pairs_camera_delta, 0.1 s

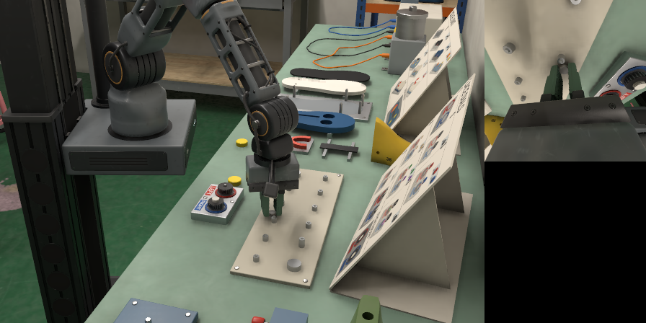R 58 88 1110, 1 89 46, -99 6 -10, 14. Base. Camera 1469, -1 -89 -46

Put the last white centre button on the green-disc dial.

position x=-12 y=-22 z=-2 rotation rx=+0.0 ry=-6.2 rz=-3.2 grip=-7 | base forward=+0 left=+0 turn_left=+0.0
